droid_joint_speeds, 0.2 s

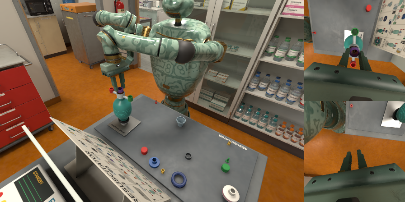R joints 124 43 -88 132 -101 113 -58, 333 -149 271, 0 0 -100, 94 34 0, 18. L joints 112 -1 -89 57 143 -130 10, 560 8 254, 1 12 -99, 100 -8 0, 28. Torso joints 289. Base. Camera 925 489 625, -62 -49 -61, -63 77 2

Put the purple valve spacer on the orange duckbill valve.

[0.00, 0.00, 0.00, 0.00, 0.00, 0.00, 0.00, 0.83, -0.07, 0.02, 0.02, 0.07, -0.09, 0.08, -0.03, 0.76, 0.000, 0.000, 0.000, 0.00]
